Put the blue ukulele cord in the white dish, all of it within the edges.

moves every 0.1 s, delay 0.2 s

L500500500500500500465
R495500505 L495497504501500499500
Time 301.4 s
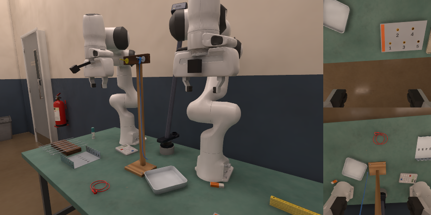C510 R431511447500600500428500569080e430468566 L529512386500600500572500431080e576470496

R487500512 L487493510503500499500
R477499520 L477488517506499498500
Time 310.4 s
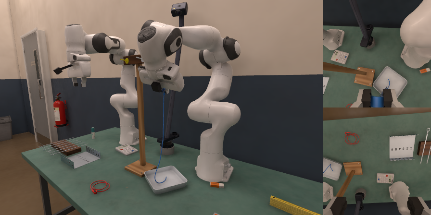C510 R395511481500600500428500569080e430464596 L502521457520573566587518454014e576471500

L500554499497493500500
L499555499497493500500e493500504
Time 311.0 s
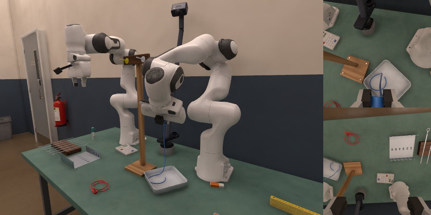C510 R395511481500600500428500569080e430464596 L502557457511576564593514467014e573472502

L499555500497493500500
L499555500497493500500
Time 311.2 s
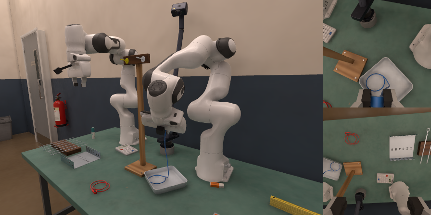C510 R395511481500600500428500569080e430464596 L502566457509577563594513470014e570470499

L500555500496493499500
L500554499496493499500
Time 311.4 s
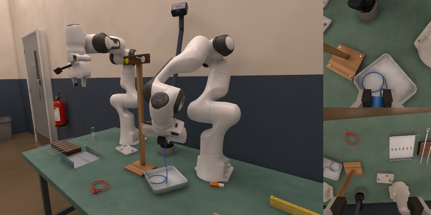C510 R395511481500600500428500569080e430464596 L502581457506578562596512476014e565468493

L500553500497493500500
L499550500497494500500
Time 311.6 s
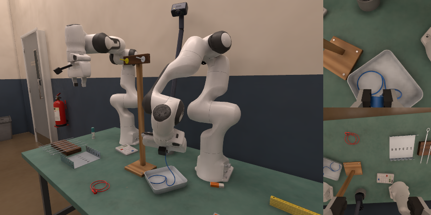C510 R395511481500600500428500569080e430464596 L502593457504579561597511480014e558465484

L499541500497495500500
L499531500
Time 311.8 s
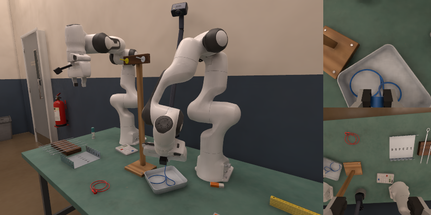C510 R395511481500600500428500569080e430464596 L502604457501580561598510485014e550464471

L499524500498499500500
L500519500
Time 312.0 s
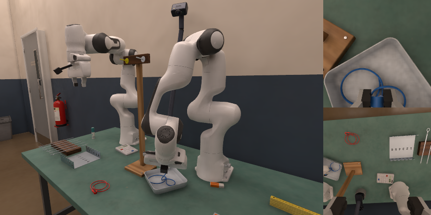C510 R395511481500600500428500569080e430464596 L502614457499580560599510488014e542467458

L499511500
hold
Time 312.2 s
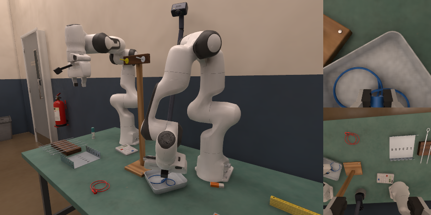C510 R395511481500600500428500569080e430464596 L502619457499581559599510489014e537469451

L499500499
hold
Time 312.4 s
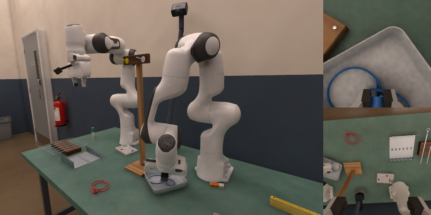C510 R395511481500600500428500569080e430464596 L502622457499581559599510489014e535471447

L500500500500500500520
hold
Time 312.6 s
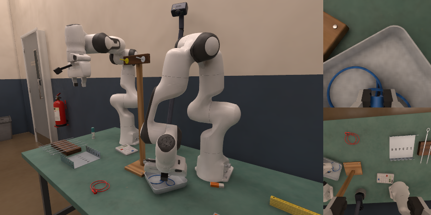C510 R395511481500600500428500569080e430464596 L501622457499581558599510489014e535471447

hold
hold
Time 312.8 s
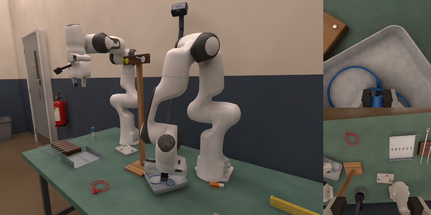C510 R395511481500600500428500569080e430464596 L501622457499581558599510489018e535471447

L500498500
L500490500
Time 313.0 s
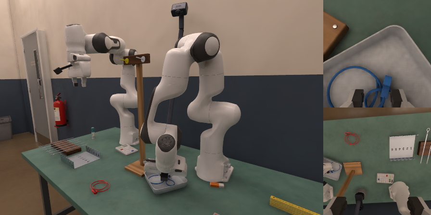C510 R395511481500600500428500569080e430464596 L501622457499581558599510489034e535471447

L499480499
L496470499
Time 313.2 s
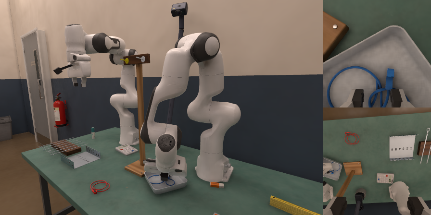C510 R395511481500600500428500569080e430464596 L501622457499581558599510489034e535471447

L494463499
L490459497
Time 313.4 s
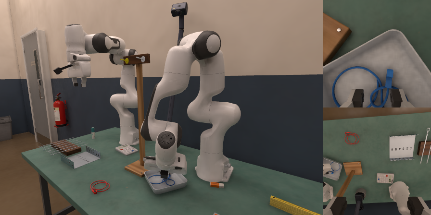C510 R395511481500600500427500569080e430464596 L501619457499581558599510489034e539468454

L487459496e526497549
L486463496501500500500
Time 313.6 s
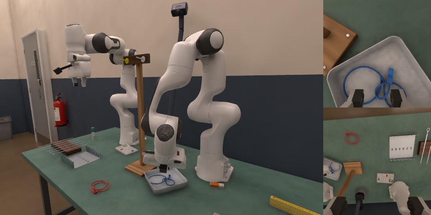C510 R395511481500600500428500569080e430464596 L500610457498582558599510489034e545465465

L488468497
L491477498
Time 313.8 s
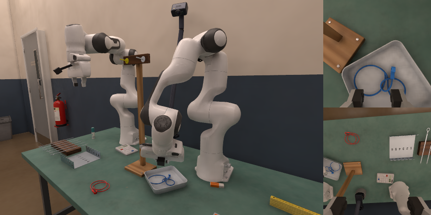C510 R395511481500600500428500569080e430464596 L497601456498582557599510489034e552464476

L494484499
L497492500
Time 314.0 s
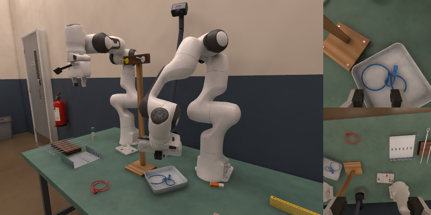C510 R395511481500600500428500569080e430464596 L495594456498582557599510489034e556465483

hold
hold
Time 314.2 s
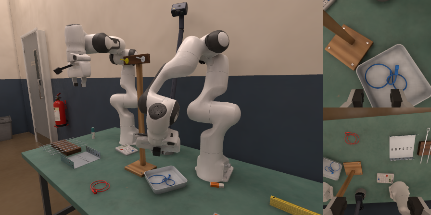C510 R395511481500600500428500569080e430464596 L493590455498582558599510489034e558465485

hold
hold
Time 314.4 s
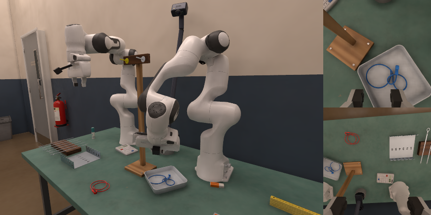C510 R395511481500600500428500569080e430464596 L493589455498581558599510489034e558465485

hold
hold
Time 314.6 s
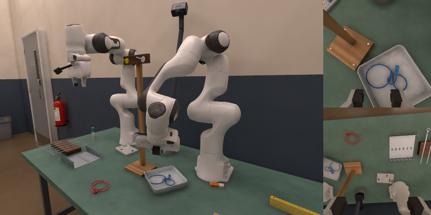C510 R395511481500600500428500569080e430464596 L493589455498581558599510489034e558465485

hold
hold
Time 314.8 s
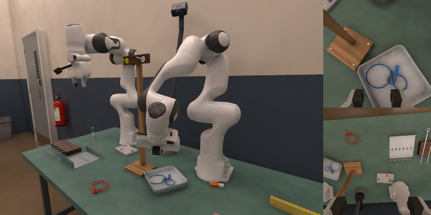C510 R395511481500600500428500569080e430464596 L493589455498581558599510489034e558465485

hold
hold
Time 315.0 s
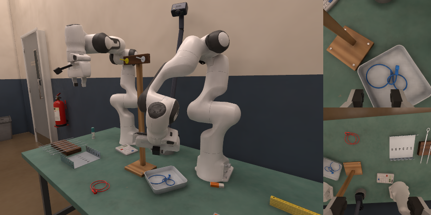C510 R395511481500600500428500569080e430464596 L493589455498581558599510489034e558465485

hold
hold
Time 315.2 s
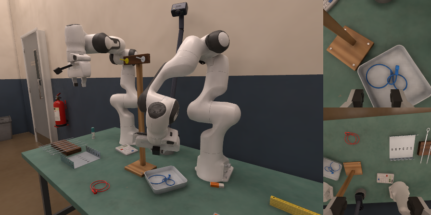C510 R395511481500600500428500569080e430464596 L493589455498581558599510489034e558465485

done
